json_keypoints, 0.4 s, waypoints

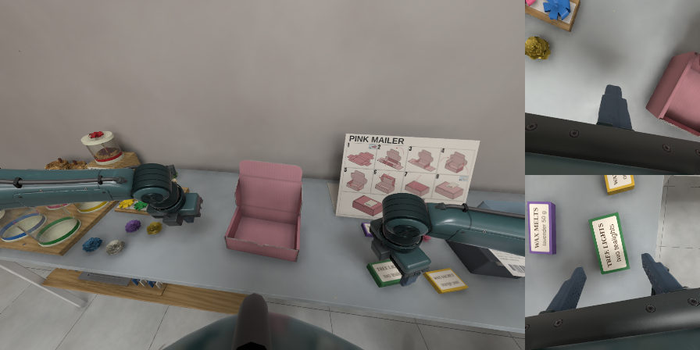R 314 -334 87, 4 -35 -94, -99 -11 0, 80. L 449 195 114, 34 0 -94, 0 -100 0, 0. Base. Camera 116 -4 527, 79 -3 -61, -4 -100 0
{"right": {"points": [309.6, -291.9, 199.0, 363.7, -328.1, 86.5, 264.3, -339.5, 86.8]}, "left": {"points": [407.8, 194.7, 226.8, 448.8, 185.0, 114.0, 448.8, 205.0, 114.0]}, "base": [0.0, 0.0, 0.000]}

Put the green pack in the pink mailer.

{"right": {"points": [316.3, -323.2, 149.8, 367.2, -359.9, 37.2, 273.8, -370.5, 37.6]}, "left": {"points": [407.7, 194.6, 226.5, 448.8, 185.0, 113.7, 448.8, 205.0, 113.8]}, "base": [-0.1, 0.0, 0.000]}
